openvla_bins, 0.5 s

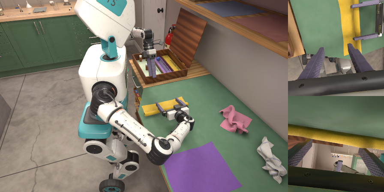R 151 40 1130, -30 -41 86, -95 22 -23, 128. L 56 -140 1154, 14 95 29, 28 25 -93, 64. Base. Camera 812, -1 -75 -66

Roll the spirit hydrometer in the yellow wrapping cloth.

135 144 116 128 128 128 255 128 128 128 128 128 128 127 128 128 128
